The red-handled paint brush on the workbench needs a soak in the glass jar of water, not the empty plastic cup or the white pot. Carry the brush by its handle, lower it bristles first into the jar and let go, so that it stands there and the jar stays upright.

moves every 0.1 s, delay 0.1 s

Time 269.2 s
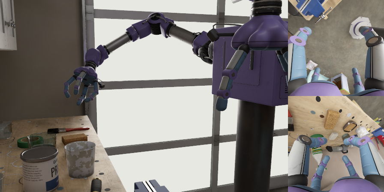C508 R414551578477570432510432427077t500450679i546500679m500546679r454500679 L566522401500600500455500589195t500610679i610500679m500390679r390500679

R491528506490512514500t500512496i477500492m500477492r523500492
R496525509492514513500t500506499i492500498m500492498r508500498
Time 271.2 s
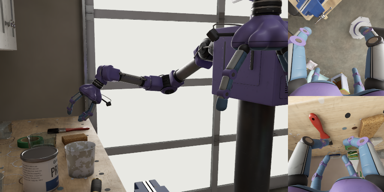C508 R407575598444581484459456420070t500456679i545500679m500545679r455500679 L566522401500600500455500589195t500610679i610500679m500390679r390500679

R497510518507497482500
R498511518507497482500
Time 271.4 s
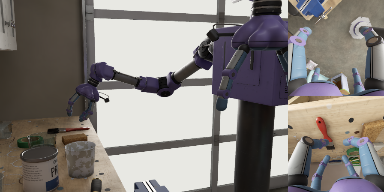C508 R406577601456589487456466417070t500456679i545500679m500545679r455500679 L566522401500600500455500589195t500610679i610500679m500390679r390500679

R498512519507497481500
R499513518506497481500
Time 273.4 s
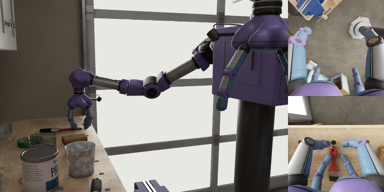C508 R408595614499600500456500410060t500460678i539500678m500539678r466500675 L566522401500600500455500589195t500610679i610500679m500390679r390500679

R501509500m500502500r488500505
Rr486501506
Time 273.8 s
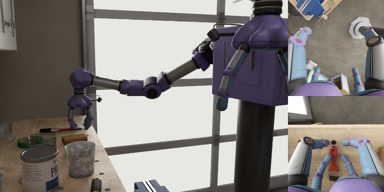C508 R408596614498600501456500410065t500458679i542500679m500542679r467500674 L567522401500600500455500589195t500610679i610500679m500390679r390500679

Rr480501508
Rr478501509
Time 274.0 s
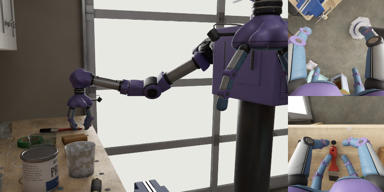C508 R408595614498600500457500410065t500458679i542500679m500542679r465500675 L567522401500600500455500589195t500610679i610500679m500390679r390500679

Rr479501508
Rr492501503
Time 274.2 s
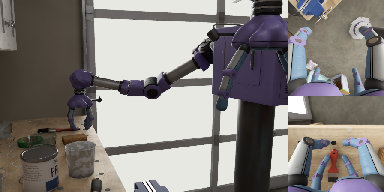C508 R408597614499600500457500410065t500458679i542500679m500542679r451500681 L566522401500600500455500589195t500610679i610500679m500390679r390500679

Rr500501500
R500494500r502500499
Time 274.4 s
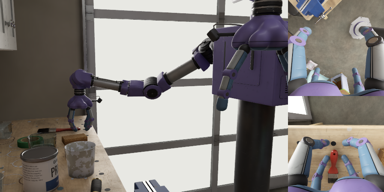C508 R408597613499600500457500410065t500458679i542500679m500542679r450500682 L567522401500600500455500589195t500610679i610500679m500390679r390500679

R500482500r504500498
R494476500r505500498
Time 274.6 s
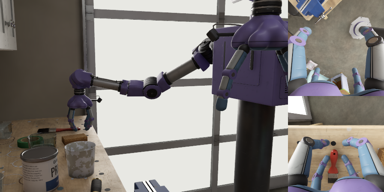C508 R408596613500600500457500410065t500458679i542500679m500542679r452500681 L566522401500600500455500589195t500610679i610500679m500390679r390500679

R487479499500501499500r505500498
R483491499500502499500
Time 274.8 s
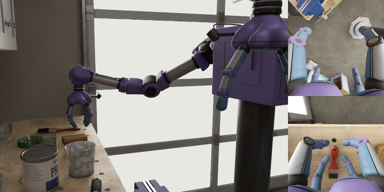C508 R407591614500600500457500410065t500458679i542500679m500542679r454500680 L566522401500600500455500589195t500610679i610500679m500390679r390500679

R482502499
R486512500
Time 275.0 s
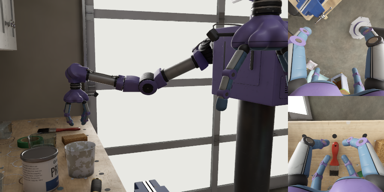C508 R403589613501600500455500411065t500458679i542500679m500542679r457500679 L566522401500600500455500589195t500610679i610500679m500390679r390500679

R490517500r501500500
R495517501501501501500
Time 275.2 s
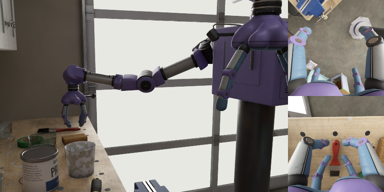C508 R400592613501600500455500411065t500458679i542500679m500542679r457500679 L566522401500600500455500589195t500610679i610500679m500390679r390500679

R498515501
R500511500
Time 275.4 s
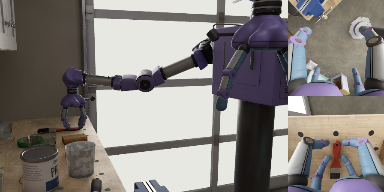C508 R399595613501600500454500411065t500458679i542500679m500542679r458500679 L566522401500600500455500589195t500610679i610500679m500390679r390500679

R500506500
hold
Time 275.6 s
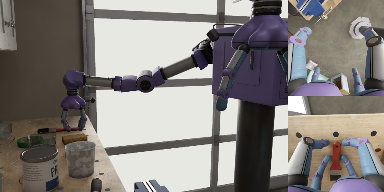C508 R400597613500600500454500411065t500458679i542500679m500542679r458500679 L566522401500600500455500589195t500610679i610500679m500390679r390500679

hold
R500489500
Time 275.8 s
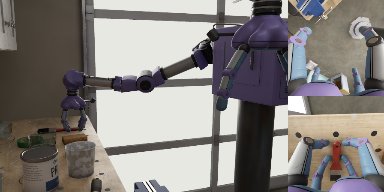C508 R399597613500600500454500411065t500458679i542500679m500542679r458500679 L566522401500600500455500589195t500610679i610500679m500390679r390500679

R500477499
R497475499500501500500
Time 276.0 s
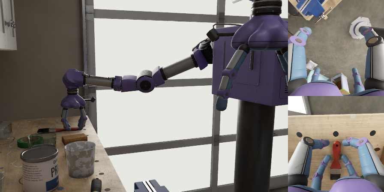C508 R399595613500600500454500411065t500458679i542500679m500542679r458500679 L566522401500600500455500589195t500610679i610500679m500390679r390500679

R495483498500502500500
R493495497500502500500
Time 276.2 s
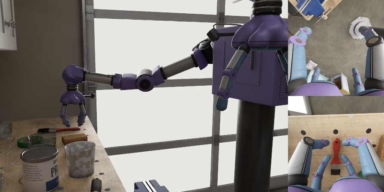C508 R399590613500600500454500411065t500458679i542500679m500542679r458500679 L566522401500600500455500589195t500610679i610500679m500390679r390500679

R494506497500502500500
R495513497500502500500
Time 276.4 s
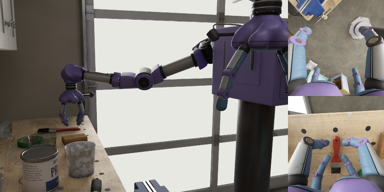C508 R397589612500600500452500412065t500458679i542500679m500542679r458500679 L566522401500600500455500589195t500610679i610500679m500390679r390500679

R497517499
R499516500
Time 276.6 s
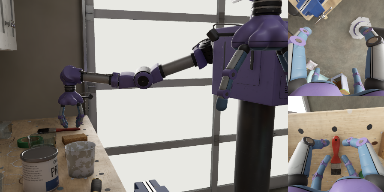C508 R396592611500600500451500413065t500458679i542500679m500542679r458500679 L566522401500600500455500589195t500610679i610500679m500390679r390500679

R500514500
R500510500
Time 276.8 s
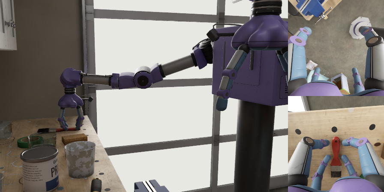C508 R396596612500600500451500413065t500458679i542500679m500542679r458500679 L566522401500600500455500589195t500610679i610500679m500390679r390500679

hold
hold
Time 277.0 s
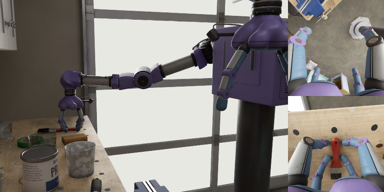C508 R396597612500600500451500413065t500458679i542500679m500542679r458500679 L566522401500600500455500589195t500610679i610500679m500390679r390500679

hold
R499501500t500505500i495500500m500495500r505500500
R500502500
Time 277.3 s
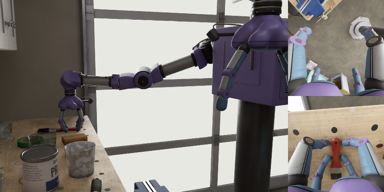C508 R396597612500600500451500413065t500458679i542500679m500542679r458500679 L566522401500600500455500589195t500610679i610500679m500390679r390500679

Rt500505500i495500500r505500500
R500503500t500505500i495500500m500495500r505500500
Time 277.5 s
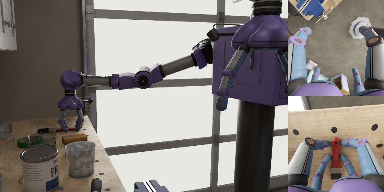C508 R396598611500600500451500413057t500462679i539500679m500538679r462500679 L566522401500600500455500589195t500610679i610500679m500390679r390500679

Rt500505500i495500500m500495500r505500500
Rt500505500i495500500m500495500r505500500
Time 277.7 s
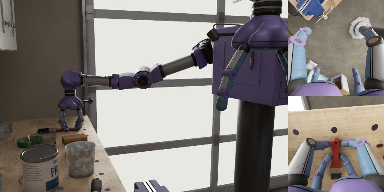C508 R396598611500600500451500413051t500465679i536500679m500536679r464500679 L566522401500600500455500589195t500610679i610500679m500390679r390500679

R500504500t500505500i495500500m500495500r505500500
Rt500499500i499500500m500495500r505500500
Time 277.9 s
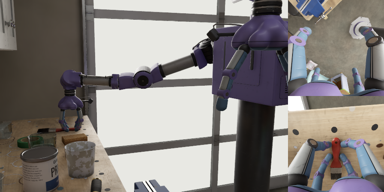C508 R396598611500600500451500413046t500468679i534500679m500533679r467500679 L566522401500600500455500589195t500610679i610500679m500390679r390500679

Rt500499500m500495500r505500500
Rm500495500r505500500
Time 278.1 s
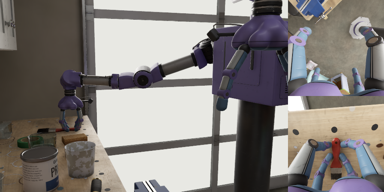C508 R396597611500600500451500413044t500467679i534500679m500530679r470500679 L566522401500600500455500589195t500610679i610500679m500390679r390500679

R501505500m500499500r505500500
Rt500506498i492500497m500493497r507500497
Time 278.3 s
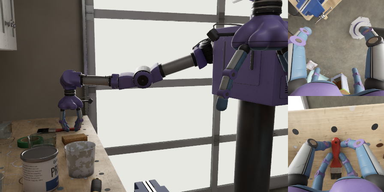C508 R396597611500600500451500413043t500467679i534500679m500529679r471500679 L566522401500600500455500589195t500610679i610500679m500390679r390500679

Rt500511495i484500493m499486493r513501493
Rt500515493i478500490m499480489r519501489
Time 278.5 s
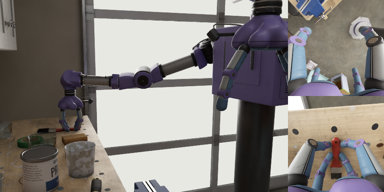C508 R396598611500600500451500413041t500468679i533500679m501528679r473500679 L566522401500600500455500589195t500610679i610500679m500390679r390500679

R501504500
R501501500
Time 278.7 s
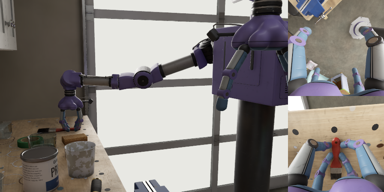C508 R396598611500600500451500413038t500470678i532501678m501527678r474499678 L566522401500600500455500589195t500610679i610500679m500390679r390500679

R501499500i481498491m499482491r517501491
R500496500
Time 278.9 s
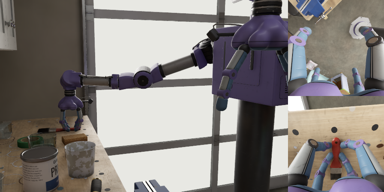C508 R396598611500600500451500413038t500470678i532501678m501527678r474499678 L566522401500600500455500589195t500610679i610500679m500390679r390500679

R500492500
R499485500
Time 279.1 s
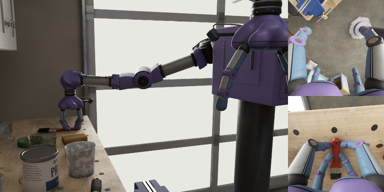C508 R396597611500600500451500413038t500470678i532501678m501527678r474499678 L566522401500600500455500589195t500610679i610500679m500390679r390500679

R500480500
R499475500
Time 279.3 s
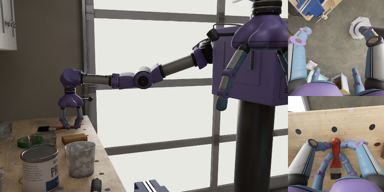C508 R396594611500600501451500413038t500470678i532501678m501527678r474499678 L566522401500600500455500589195t500610679i610500679m500390679r390500679

R500475501i481497491m498482491r517503491
R500480501
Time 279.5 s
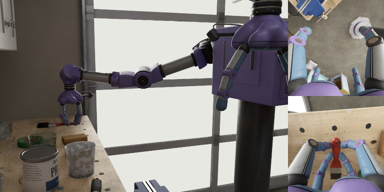C508 R396588611500600501451500413038t500470678i532501678m501527678r474499678 L566522401500600500455500589195t500610679i610500679m500390679r390500679

R501488500
R500495499
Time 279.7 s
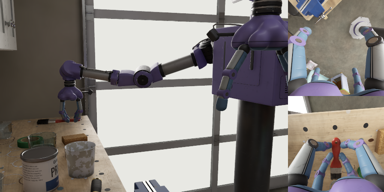C508 R396584612500600501451500413038t500470678i532501678m501527678r474499678 L566522401500600500455500589195t500610679i610500679m500390679r390500679

hold
Ri481496491
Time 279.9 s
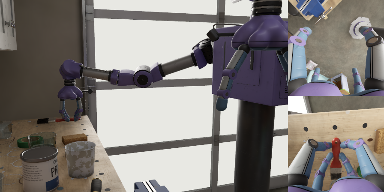C508 R396584612500600501451500413038t500470678i532501678m501527678r474499678 L566522401500600500455500589195t500610679i610500679m500390679r390500679

hold
R500499499499501500500
R500497492498504499500
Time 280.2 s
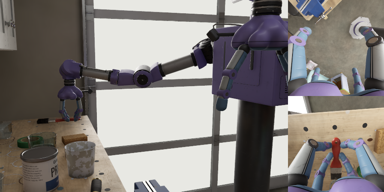C508 R396584611500600500451500413038t500470678i532501678m501527678r474499678 L566522401500600500455500589195t500610679i610500679m500390679r390500679

R500493483496507498500
R501489474494509497500
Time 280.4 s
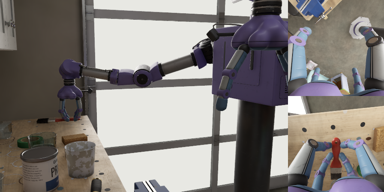C508 R396583609501600498448499415038t500470678i532501678m501527678r474499678 L566522401500600500455500589195t500610679i610500679m500390679r390500679

R502487469493511496500i481495491m497482491r517504491
R501485464491514495500
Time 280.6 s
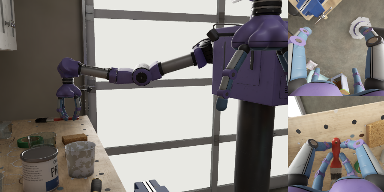C508 R397580603503600494442497419038t500470678i532501678m501527678r474499678 L566522401500600500455500589195t500610679i610500679m500390679r390500679

R501484460491515494500
R501483460491515494500
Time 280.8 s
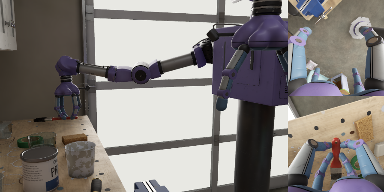C508 R397577595506599487433494426038t500470678i532500678m501527678r474500678 L566522401500600500455500589195t500610679i610500679m500390679r390500679

R501483460490515494500
R501483461490515494500
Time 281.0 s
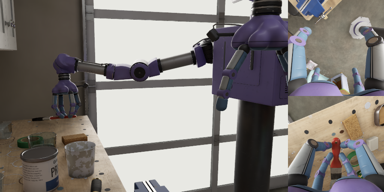C508 R398574586509598480425493434038t500470678i532500678m501527678r474500678 L566522401500600500455500589195t500610679i610500679m500390679r390500679

R501483460491515494500
R501483460491514494500
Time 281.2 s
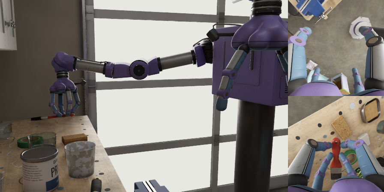C508 R399570578511595472418493443038t500470678i532500678m501527678r474500678 L566522401500600500455500589195t500610679i610500679m500390679r390500679

R501483461491514493500i481494491m496482491
R500482461490515493500
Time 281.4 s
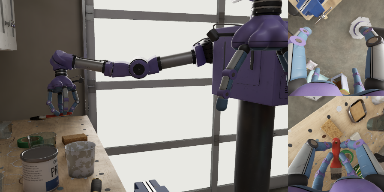C508 R399567569512593466412494453038t500470678i532500678m501527678r474500678 L566522401500600500455500589195t500610679i610500679m500390679r390500679

R500482460490515493500
R500483461491514493500
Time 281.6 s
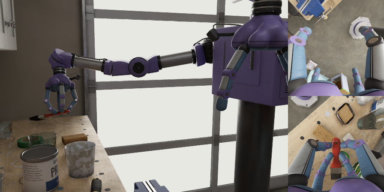C508 R399563560513590458407496463038t500470678i532500678m501527678r474500678 L566522401500600500455500589195t500610679i610500679m500390679r390500679

R500482461491514493500
R500482461490514492500
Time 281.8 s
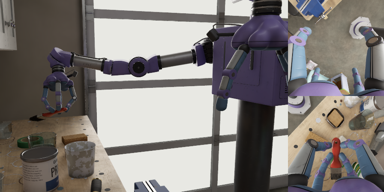C508 R400559552513586451404500473038t500470678i532500678m501527678r474500678 L566522401500600500455500589195t500610679i610500679m500390679r390500679

R500482462490514492500
R499482462491514492500t501512494i481493491r517505491
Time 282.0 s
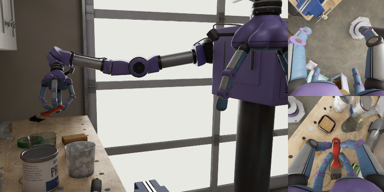C508 R400555543513582444401504484038t500470678i532500678m501527678r474500678 L566522401500600500455500589195t500610679i610500679m500390679r390500679

R500482461491514492500
R500481461491514491500
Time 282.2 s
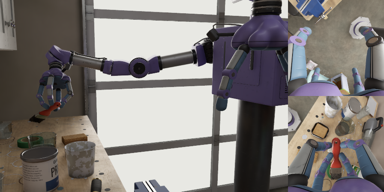C508 R400551535512578438401510494038t500470678i532500678m501527678r474500678 L566522401500600500455500589195t500610679i610500679m500390679r390500679

R500482462491513491500
R500482461490513491500
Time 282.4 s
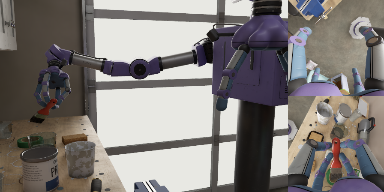C508 R400547526510573433401517503038t500470678i532500678m501527678r474500678 L566522401500600500455500589195t500610679i610500679m500390679r390500679

R500482462490514491500
R500482462490514491500
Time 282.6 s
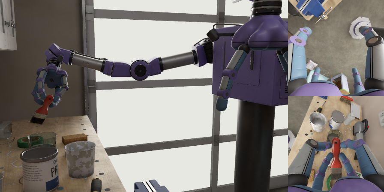C508 R401543518508568427404524511038t500470678i532500678m501527678r474500678 L566522401500600500455500589195t500610679i610500679m500390679r390500679

R500481462491513491500
R501482463491513491500
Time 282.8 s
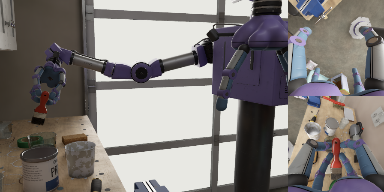C508 R401539510505562422407532519038t500470678i532500678m501527678r474500678 L566522401500600500455500589195t500610679i610500679m500390679r390500679

R501482463490513491500
R501483463490513491500
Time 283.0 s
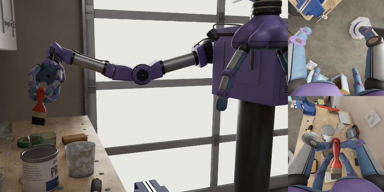C508 R401535502502557418412539526038t500470678i532500678m501527678r474500678 L566522401500600500455500589195t500610679i610500679m500390679r390500679

R502484463490513491500
R502485466491512492500t501512494m495482491
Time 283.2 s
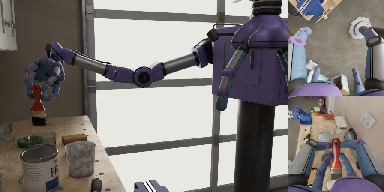C508 R401531494498552414418547531038t500470678i532500678m501527678r474500678 L566522401500600500455500589195t500610679i610500679m500390679r390500679

R502488469492511492500
R501490474493509493500
